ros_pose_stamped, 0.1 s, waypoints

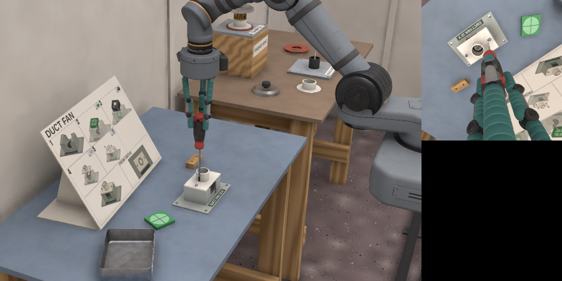R 636 -6 1072, 0 0 -100, -17 99 0, 31. Base. Camera 2 1384 1792, 35 -82 -45, -91 -40 2
pose: {position: {x: 0.6356, y: -0.0063, z: 1.0719}, orientation: {x: -0.085, y: 0.996, z: -0.002, w: 0.000}}
gripper: {position: 0.0311}
base: {forward: 0.0000, left: 0.0000, turn_left: 0.000}

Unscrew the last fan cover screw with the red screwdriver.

pose: {position: {x: 0.6410, y: -0.0025, z: 1.0657}, orientation: {x: 0.012, y: 1.000, z: -0.003, w: 0.002}}
gripper: {position: 0.0001}
base: {forward: 0.0000, left: 0.0010, turn_left: 0.000}
